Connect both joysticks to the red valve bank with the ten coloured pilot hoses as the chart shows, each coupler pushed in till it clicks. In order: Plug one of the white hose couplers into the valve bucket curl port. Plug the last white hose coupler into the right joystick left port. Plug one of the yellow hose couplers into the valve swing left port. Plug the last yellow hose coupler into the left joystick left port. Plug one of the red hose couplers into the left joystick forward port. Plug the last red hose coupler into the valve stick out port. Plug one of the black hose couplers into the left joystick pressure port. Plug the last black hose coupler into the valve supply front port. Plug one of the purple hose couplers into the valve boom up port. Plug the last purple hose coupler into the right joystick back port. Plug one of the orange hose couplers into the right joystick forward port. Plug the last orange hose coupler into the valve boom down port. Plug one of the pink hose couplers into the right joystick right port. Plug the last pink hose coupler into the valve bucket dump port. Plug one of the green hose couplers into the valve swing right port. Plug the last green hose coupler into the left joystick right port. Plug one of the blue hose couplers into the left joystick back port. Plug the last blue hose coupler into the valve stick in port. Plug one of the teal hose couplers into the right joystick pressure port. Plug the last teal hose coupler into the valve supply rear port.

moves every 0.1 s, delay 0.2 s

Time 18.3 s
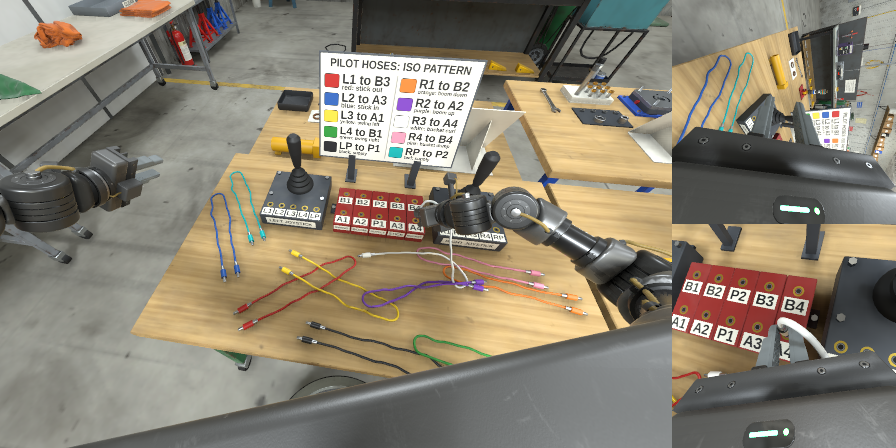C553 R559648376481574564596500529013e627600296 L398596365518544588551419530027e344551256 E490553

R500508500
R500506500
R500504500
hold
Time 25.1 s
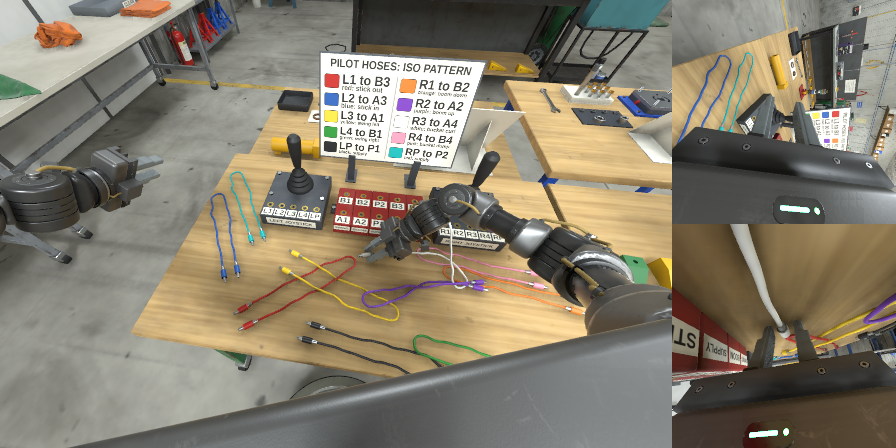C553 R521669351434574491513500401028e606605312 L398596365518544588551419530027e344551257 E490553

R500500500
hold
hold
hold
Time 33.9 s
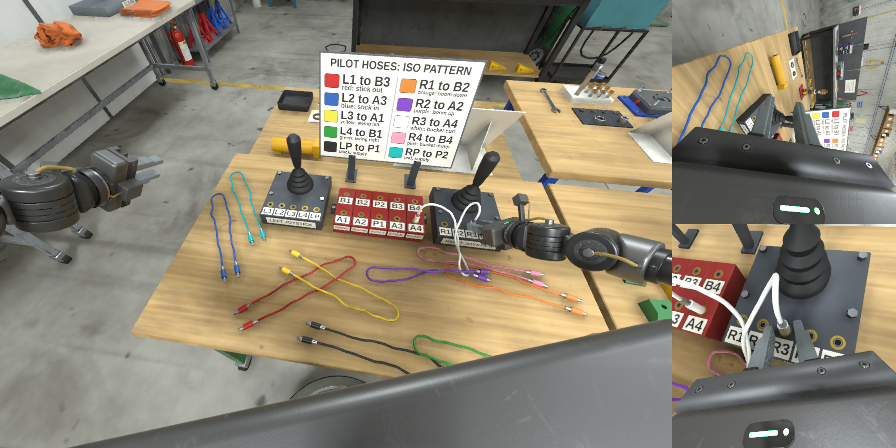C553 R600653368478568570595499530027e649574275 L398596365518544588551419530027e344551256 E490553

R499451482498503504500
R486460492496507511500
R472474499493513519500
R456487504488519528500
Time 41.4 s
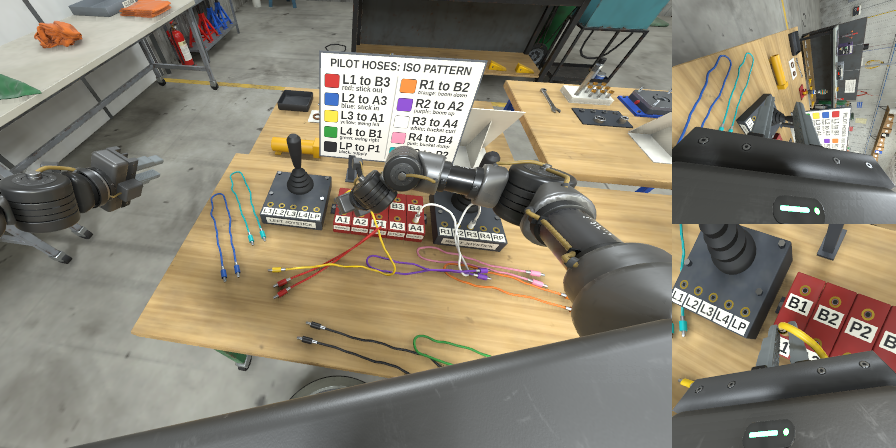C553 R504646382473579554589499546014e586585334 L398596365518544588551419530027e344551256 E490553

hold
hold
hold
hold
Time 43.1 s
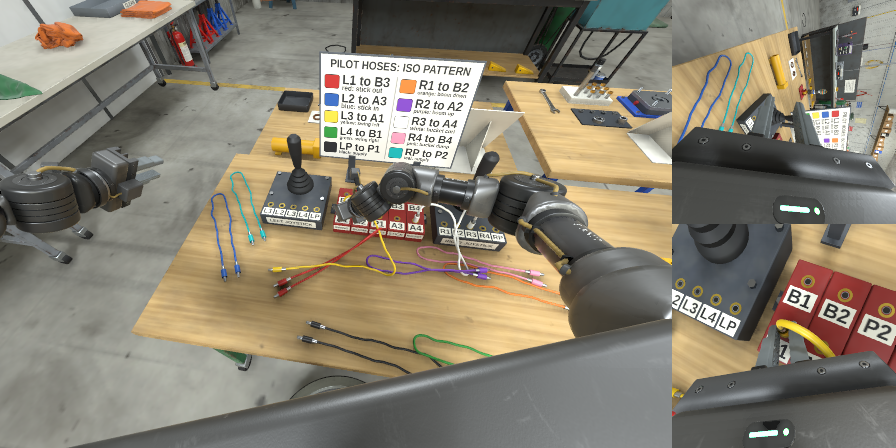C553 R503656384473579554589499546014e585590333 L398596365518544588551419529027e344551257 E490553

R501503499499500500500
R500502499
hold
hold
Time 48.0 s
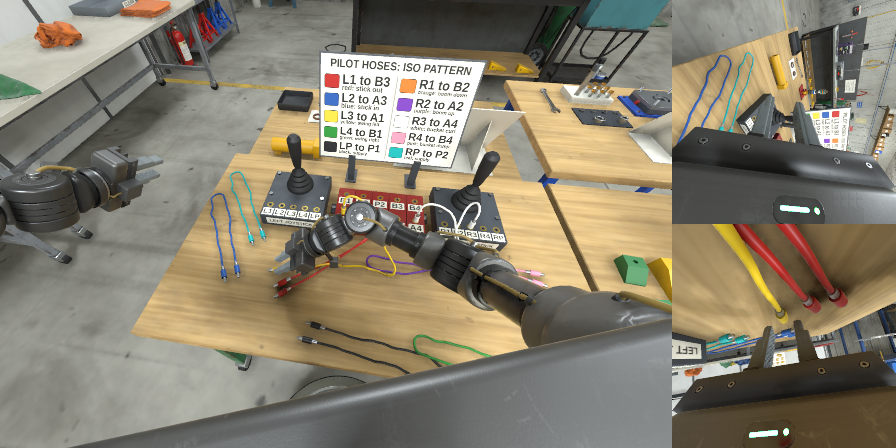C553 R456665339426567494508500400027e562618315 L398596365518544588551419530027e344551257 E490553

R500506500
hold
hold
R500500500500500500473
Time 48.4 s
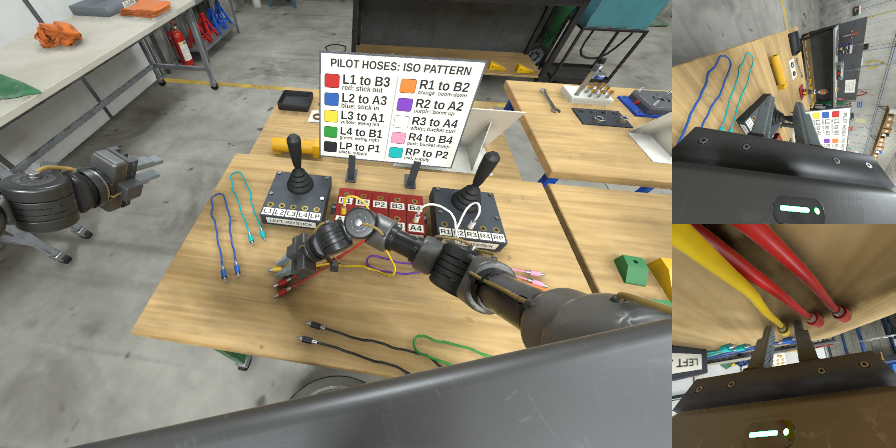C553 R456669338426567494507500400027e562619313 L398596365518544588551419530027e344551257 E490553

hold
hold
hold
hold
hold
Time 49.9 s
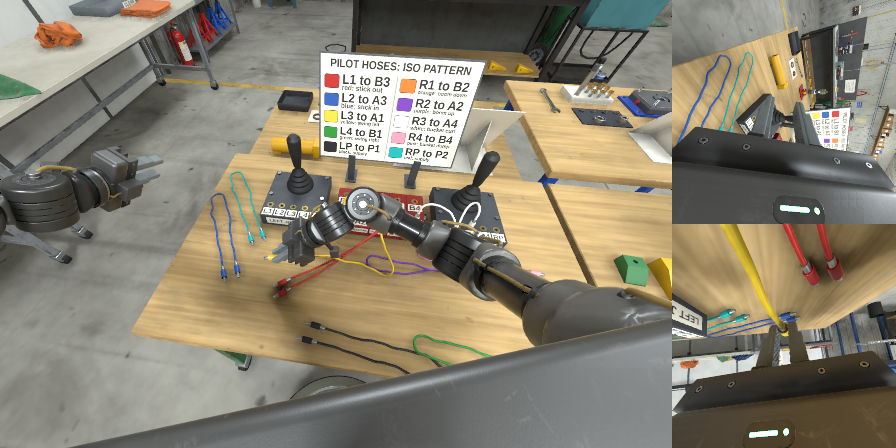C553 R456651340428569497512509401013e563614318 L398596365518544588551419530027e344551257 E490553

R502492527535476485500
R504499530536475483500
R505502531535476482500
R506501531534476481500
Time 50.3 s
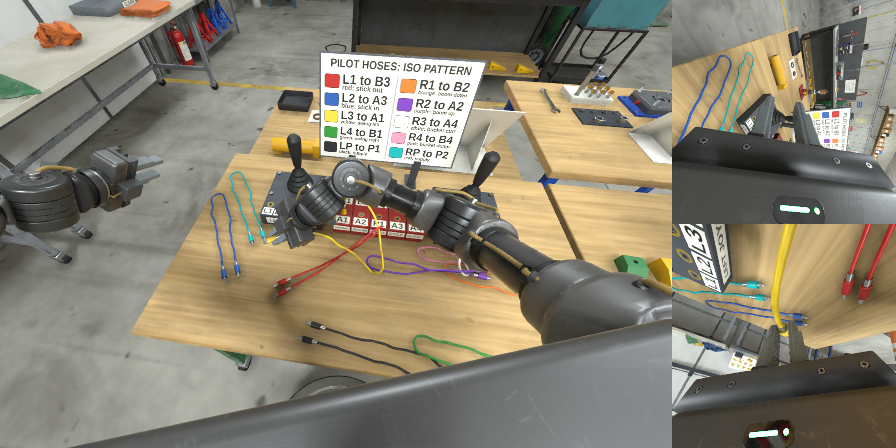C553 R456643349439579510543543421013e558601329 L398596365518544588551419530027e344551257 E490553

R507498532533476479500e485467516
R508495533532476477500
R509492533530476476500
R510489533529476474500
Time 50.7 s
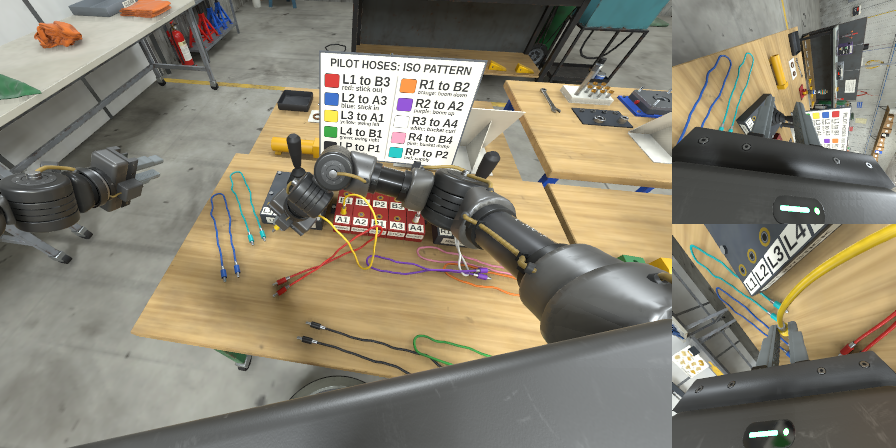C553 R459643362454584530576554464013e553590335 L398596365518544588551419530027e344551257 E490553

R511485534528477473500
R510484532526479473500
R509490531522483476500
R506500528518486479500
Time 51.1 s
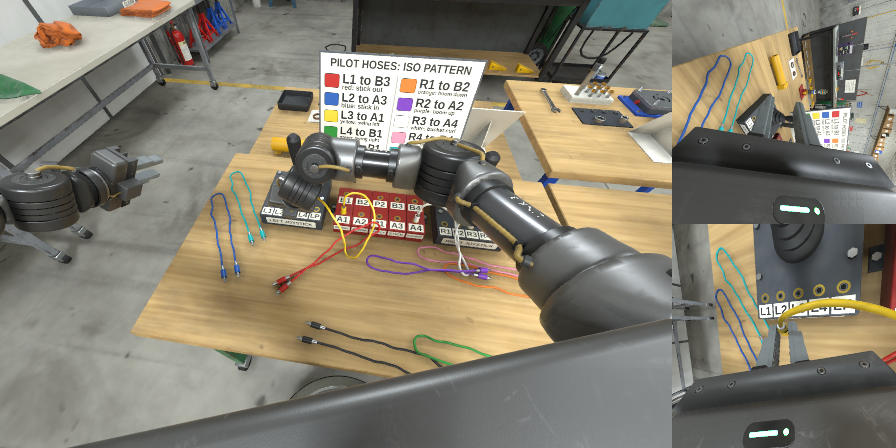C553 R462639375470581551595529509013e546576339 L398596365518544588551419530027e344551256 E490553

R502516525512491486500
R499527521507495492500
R498529515
R498521509
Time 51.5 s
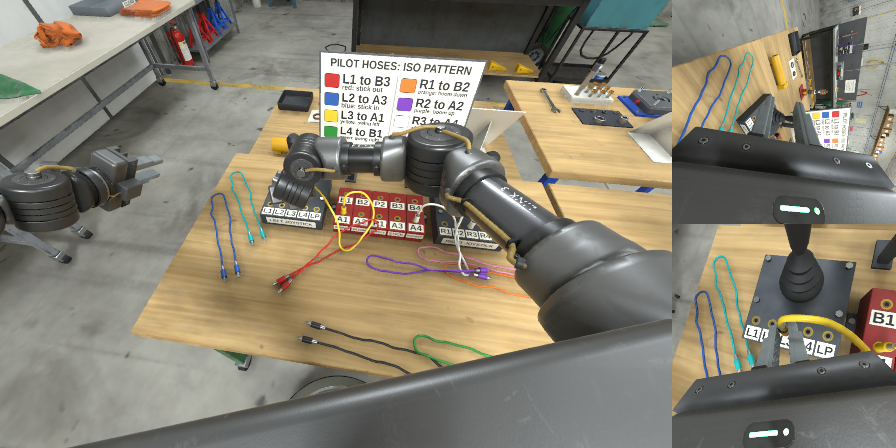C553 R464641386480575563596501529013e540570340 L398596365518544588551419530027e344551257 E490553

R499512504
hold
hold
hold
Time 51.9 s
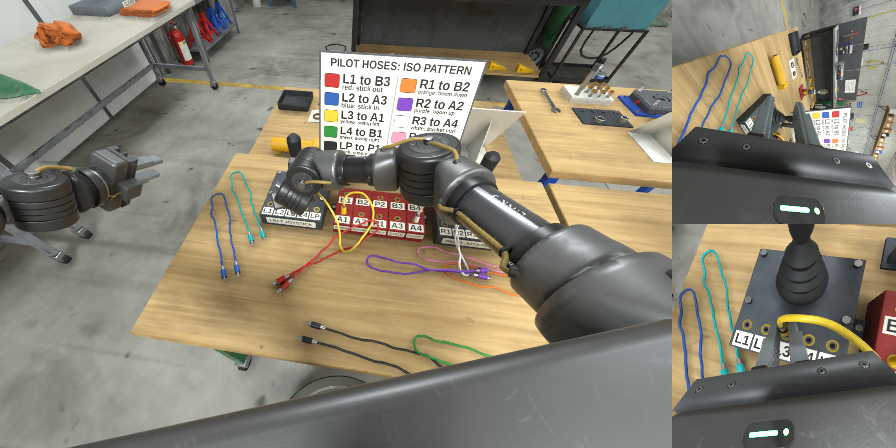C553 R463648389480574564596500530013e537574338 L398596365518544588551419530027e344551256 E490553

hold
hold
hold
hold
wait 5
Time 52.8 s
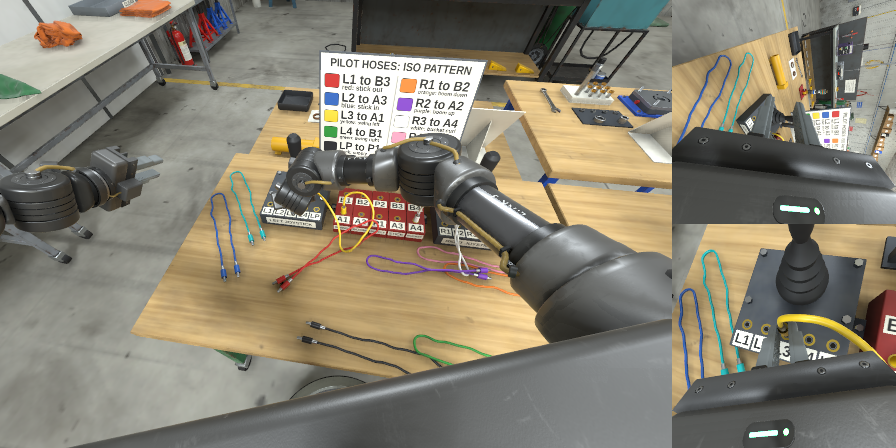C553 R463648389480574564596500530013e537574338 L398596365518544588551419530027e344551256 E490553

hold
R500500500
R499503500
R499507500
R499510499
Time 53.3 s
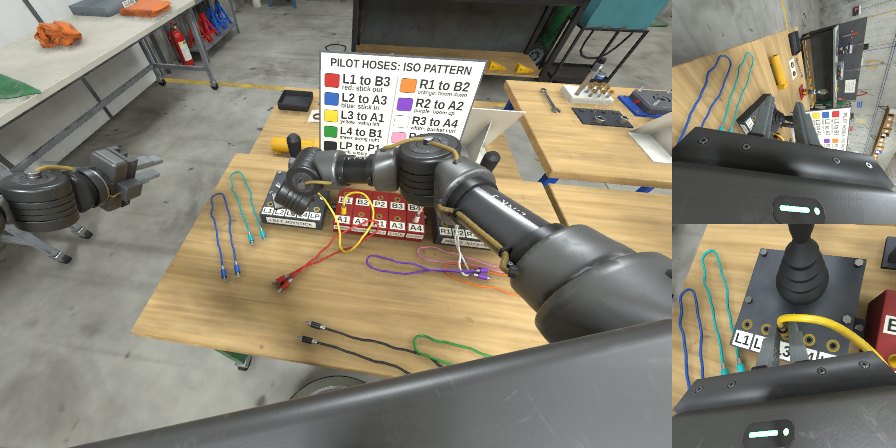C553 R463648389480574564596500530013e537574338 L398596365518544588551419530027e344551256 E490553

R500511499
R501511499499500499500
R501512499
R501514499498499499500
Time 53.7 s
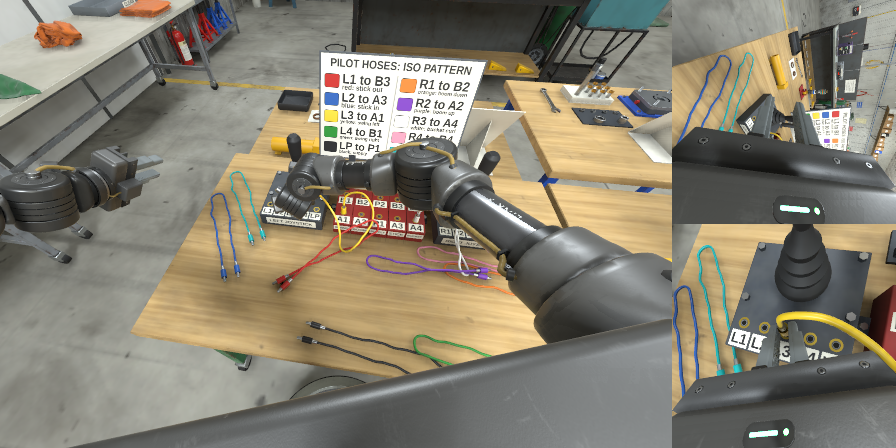C553 R463652389480574564596500530013e536576338 L398596365518544588551419530027e344551257 E490553

R501515499497499499500
R501516499
R501517499
R501514500
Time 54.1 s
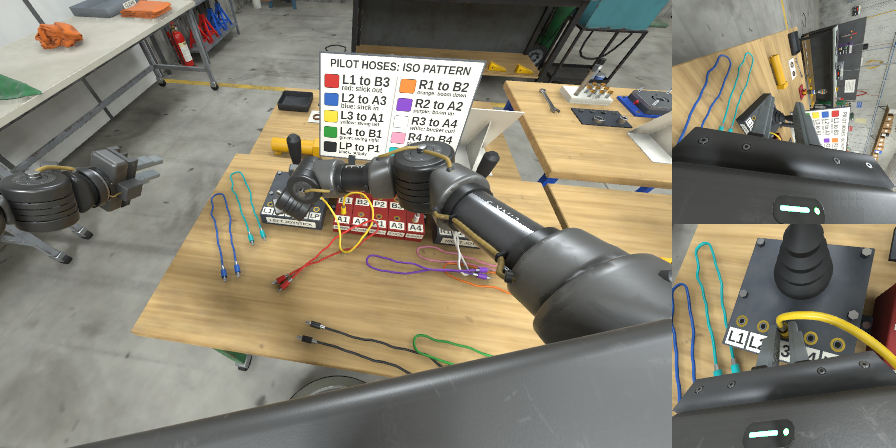C553 R463654390480574564595500530014e536577338 L398595365518544588551419529027e344551257 E490553

R501512499
R501508500498500499500
R500503500499500499500
R500502500
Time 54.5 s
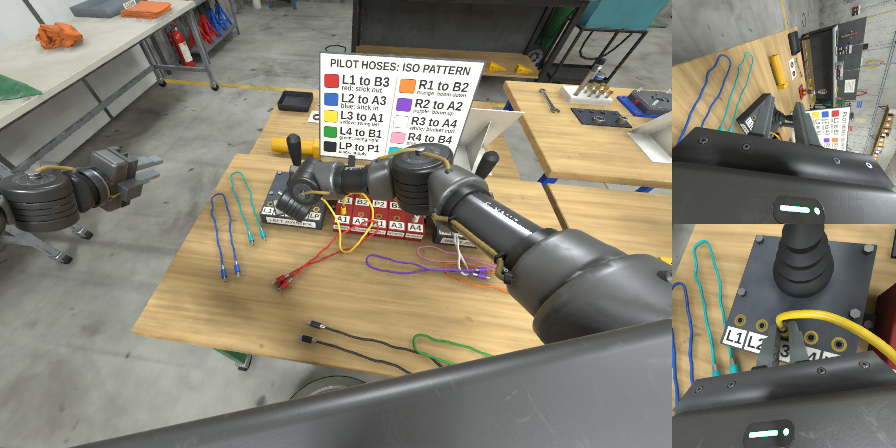C553 R463655390480574564595500530013e535578338 L398595366518544588551419529027e343551257 E490553

hold
hold
hold
hold
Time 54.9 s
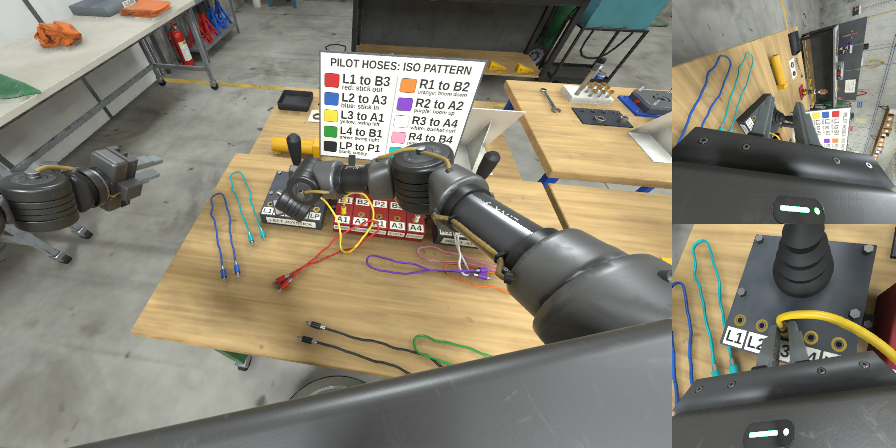C553 R463655389481575564596499530013e535577337 L398596365518544588551419530027e344551257 E490553

R500502500499500500510
hold
hold
hold
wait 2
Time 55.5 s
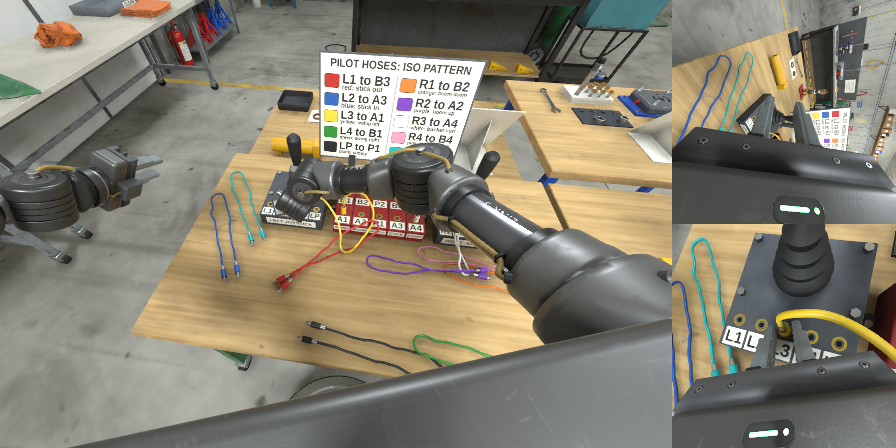C553 R463655389481575563596499530023e535578337 L398596365518544588551419530027e344551257 E490553

R501497497
R503492493
R505482486500500500504
R507470479
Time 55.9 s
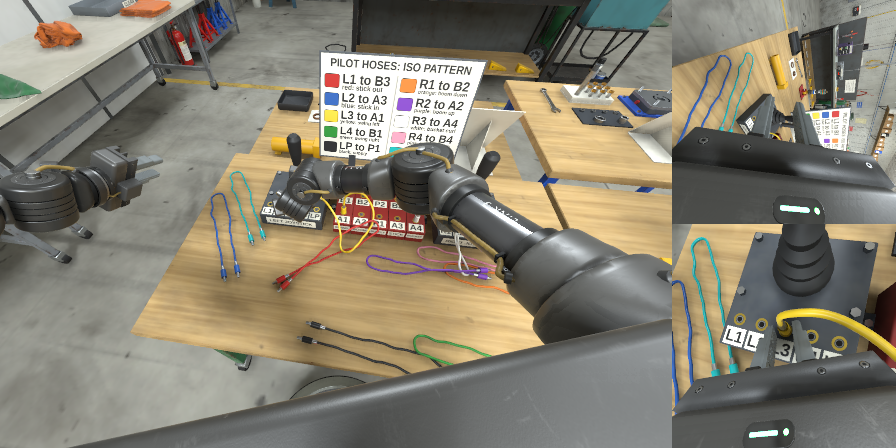C553 R463655388481575563596500530023e536578337 L398596365518544588551419530027e344551257 E490553

R507459475
R507451477499500501500e509477508
R504453482497501503500
R501464484492502506500
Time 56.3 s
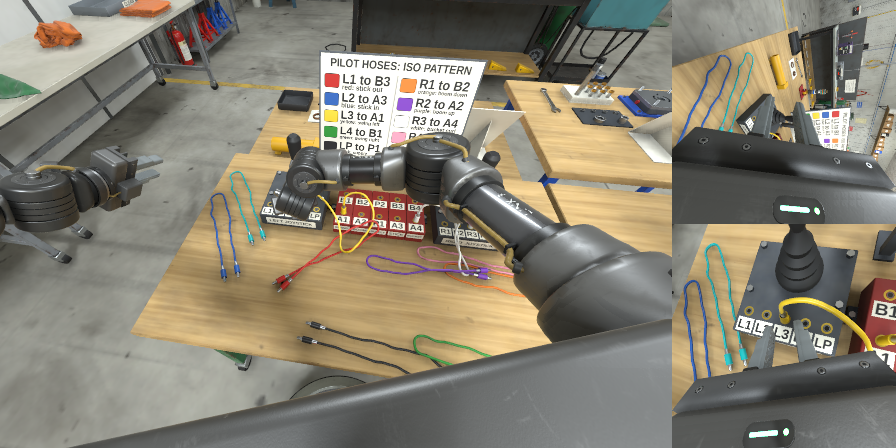C553 R466642380480575563595500530027e540574339 L398596365518544588551419530027e344551256 E490553

R498479481486504511500
R497491476480507515500
R497498471475509517500e518503502
R496500467471509517500e518501502
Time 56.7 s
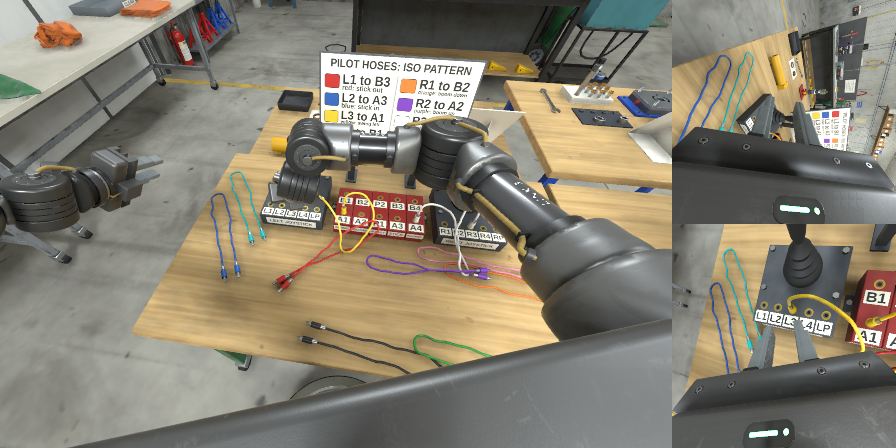C553 R466630373474580554596514526027e544568341 L398596365518544588551419530027e344551257 E490553

R496500466469510516500
R496502465468511514500e516507500
R497504465467511511500e513505500
R497506465466511509500
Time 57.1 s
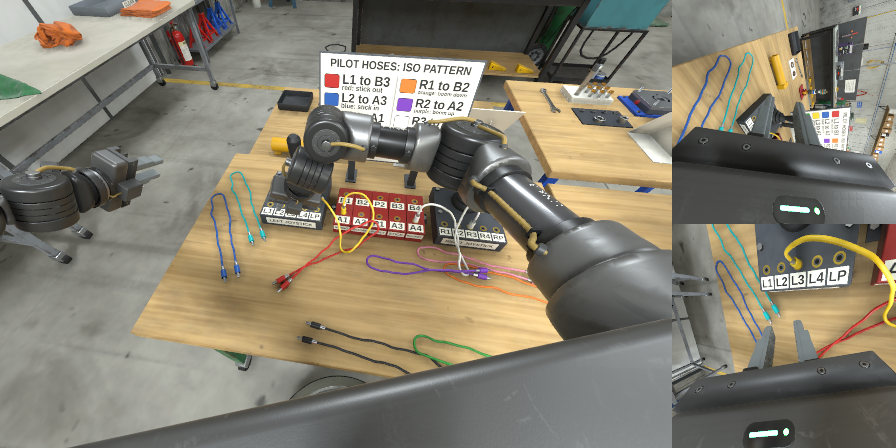C553 R464630361461588526592540502027e551569342 L398596365518544588551419530027e344551257 E490553

R497507465465511507500
R497507465465511505500
R498506466465510502500e501512496
R498506465464510500500e499505498
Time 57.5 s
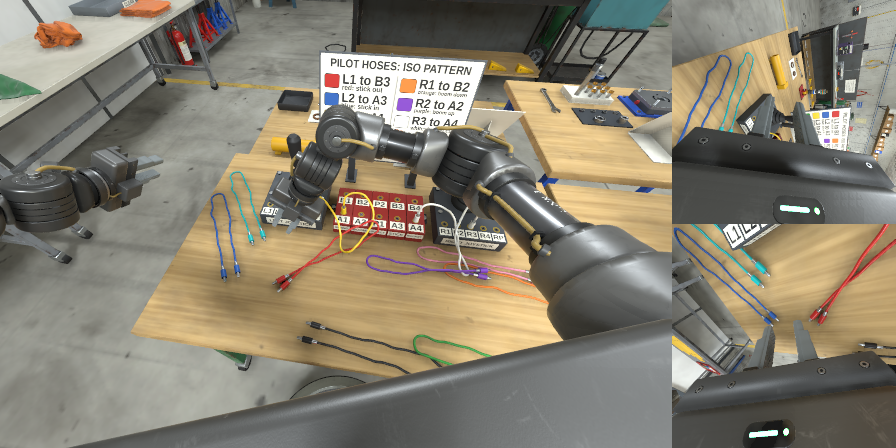C553 R463632347453588493585543469027e555573341 L398596365518544588551419530027e344551257 E490553

R498507467466509498500e496502499
R499511468467508496500
R500520473472506495500
R500531479478505496500
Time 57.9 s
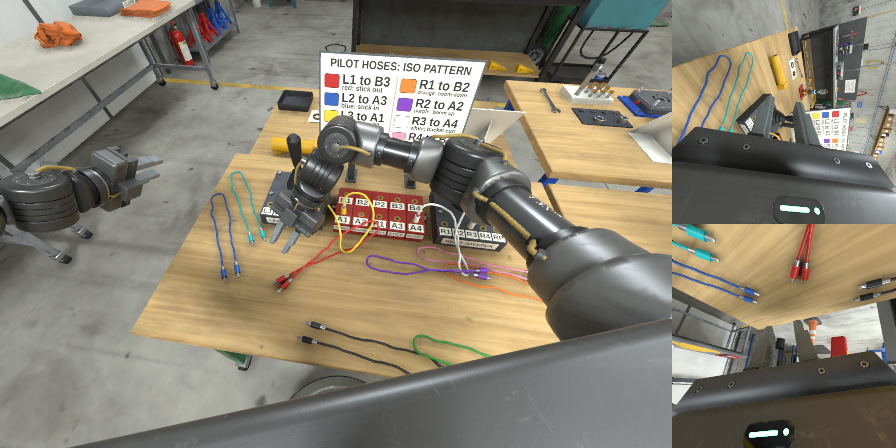C553 R463635334450578461579522443027e555577340 L398596365518544588551419530027e344551257 E490553

R500541486485503497500
R500546493
R500540498498500499500
R500529499
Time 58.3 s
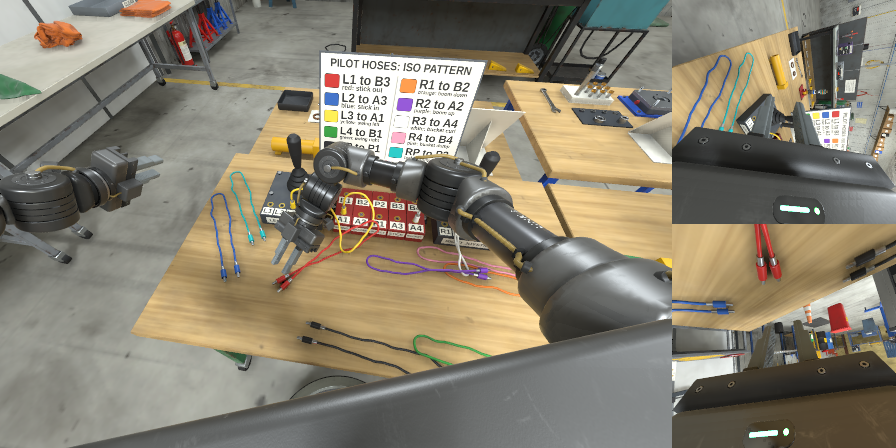C553 R463647327451567444576501435027e550585337 L398596365518544588551419530027e344551256 E490553

R500517499
hold
R501502501
hold
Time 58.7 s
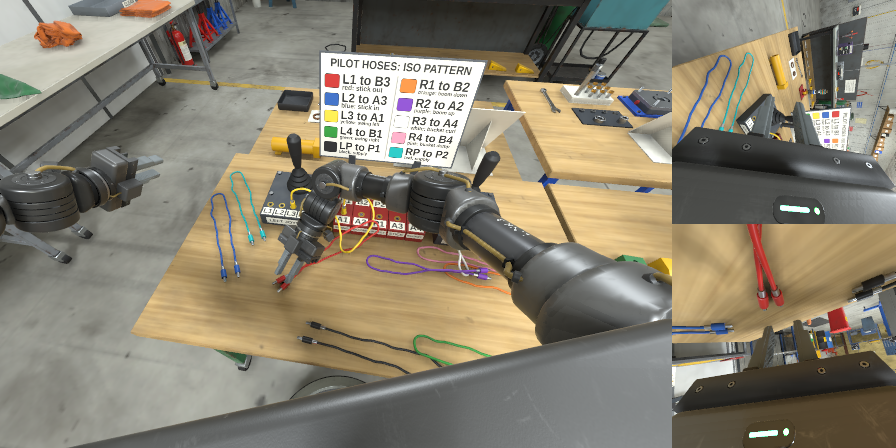C553 R462657326452567443576500435027e545589334 L398596365518544588551419530027e344551257 E490553

hold
hold
R496505492504500496500
R491510484509501492500
R488513478512501489500
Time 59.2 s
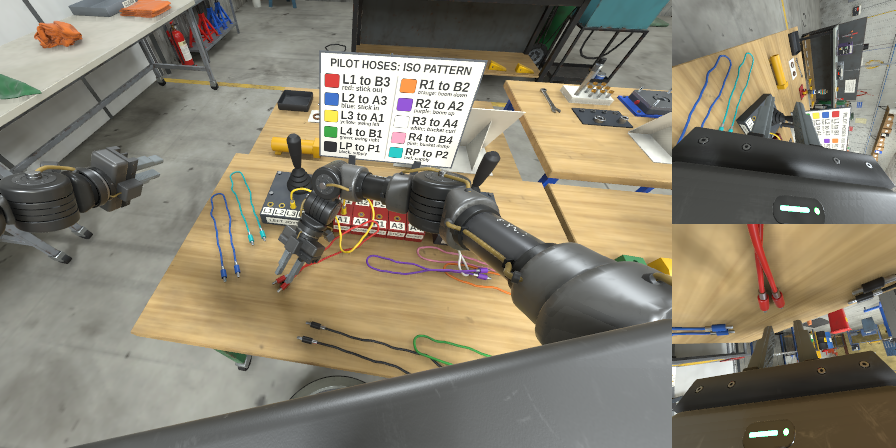C553 R463658327452567444576500435027e545589334 L398596365518544588551419530027e344551256 E490553

R489514480512501489500
R493516487508500493500
R498518495504500497500
R501517500
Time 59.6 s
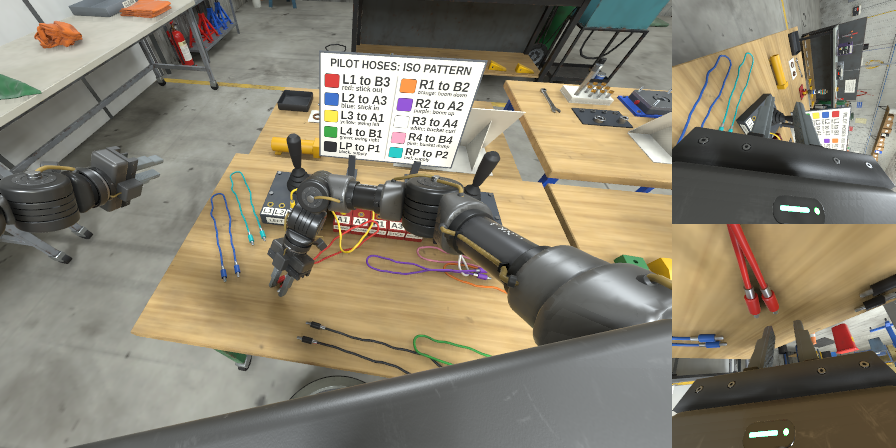C553 R458663319461581455575500434027e542591333 L398596365518544588551419530027e344551257 E490553

R502512501
R502507501
hold
R505500497
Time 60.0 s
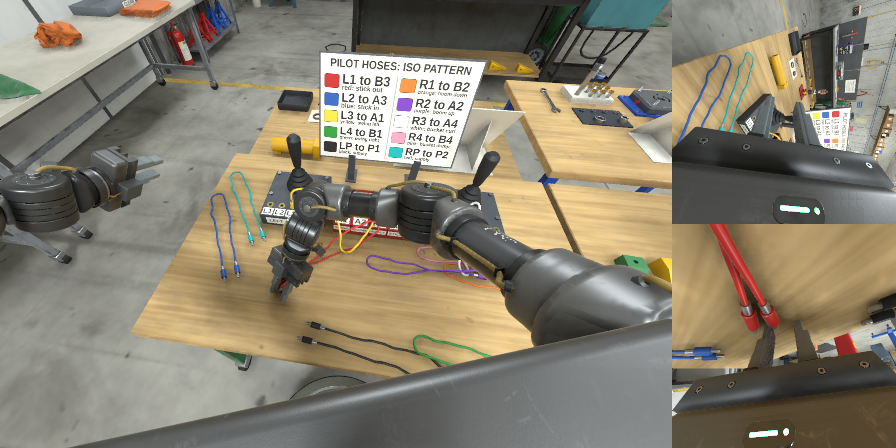C553 R458668319462582457575500434027e540594331 L398596365518544588551419530027e344551256 E490553

R509499493
R513500490
R512499490
R508498493
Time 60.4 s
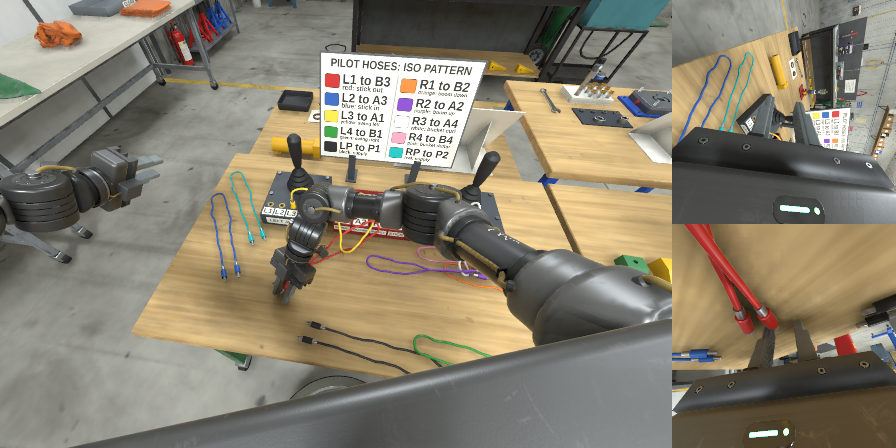C553 R461669317462582457575500434027e543595331 L398596365518544588551419530027e344551257 E490553

R502495497
R499488500
R499480502499499501500
R503480509495494504500
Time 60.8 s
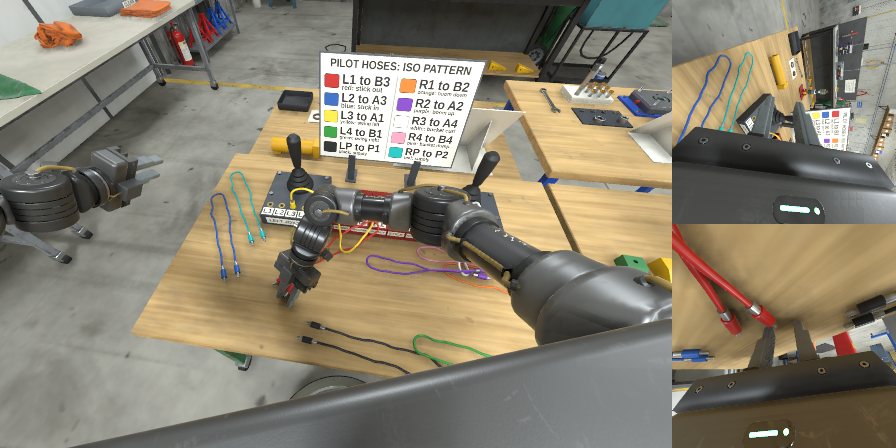C553 R463668315462582457575500434027e547596331 L398596365518544588551419530027e344551257 E490553

R506483516490487507500
R507486521486483508500e468472507
R505486522486483509500e454465505
R503490516491489506500
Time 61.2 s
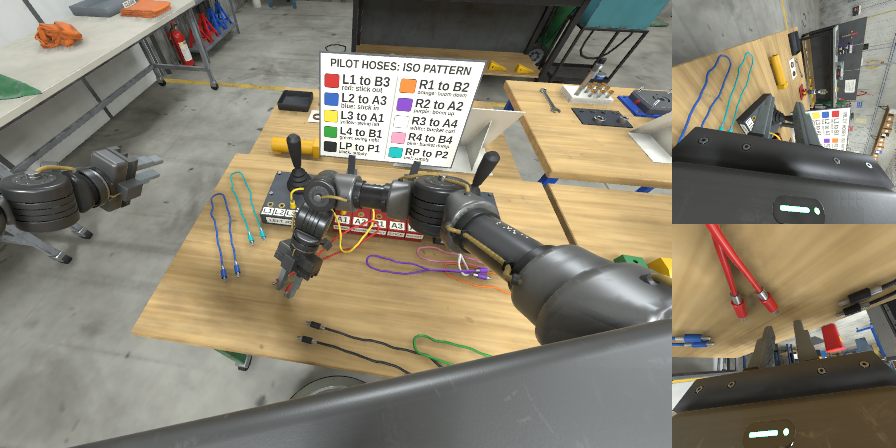C553 R464661319463576446582499443027e545591333 L397596365518544588551419530027e343551257 E490553

hold
R501499500
hold
hold
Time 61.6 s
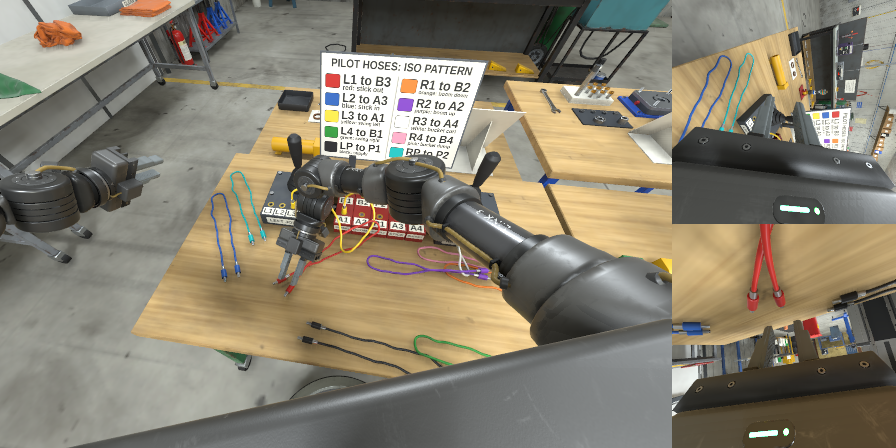C553 R466658324466567434589500454027e533582334 L398596365518544588551419530027e344551257 E490553

R500500500
hold
R501506500500501500500
R502516501500503501500
